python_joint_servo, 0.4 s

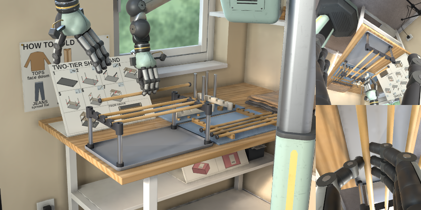R joints 72 36 -98 99 -73 -6 9, 435 -146 197, -16 10 -98, -77 61 19, 5, tips 0 -14 144, 23 9 147, 0 9 146, -23 9 146. L joints 127 68 -132 109 -71 23 -59, 461 363 404, -4 -26 -96, 99 -14 0, 126, tips 0 76 145, 23 -74 147, 0 -74 147, -23 -74 147. Torso joints 926. Base. Camera -114 1518 666, 28 -92 -29, -96 -29 1
right.servo_j([1.263, 0.633, -1.715, 1.727, -1.267, -0.103, 0.163])
right.gripper.move(0.005)
right.move_thumb(0.000, -0.014, 0.144)
right.move_index(0.023, 0.009, 0.147)
right.move_middle(0.000, 0.009, 0.146)
right.move_ring(-0.023, 0.009, 0.146)
left.servo_j([2.213, 1.187, -2.308, 1.895, -1.239, 0.404, -1.038])
left.gripper.move(0.126)
left.move_thumb(0.000, 0.076, 0.145)
left.move_index(0.023, -0.074, 0.147)
left.move_middle(0.000, -0.074, 0.147)
left.move_ring(-0.023, -0.074, 0.147)
torso.move(0.926)
base.move(0.000, 0.000, 0.000)

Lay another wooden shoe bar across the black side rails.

right.servo_j([1.257, 0.516, -1.740, 1.621, -1.223, -0.118, 0.162])
right.gripper.move(0.000)
right.move_thumb(0.000, 0.015, 0.127)
right.move_index(0.023, -0.009, 0.139)
right.move_middle(0.000, -0.008, 0.139)
right.move_ring(-0.023, -0.007, 0.139)
left.servo_j([2.215, 1.188, -2.307, 1.898, -1.240, 0.403, -1.035])
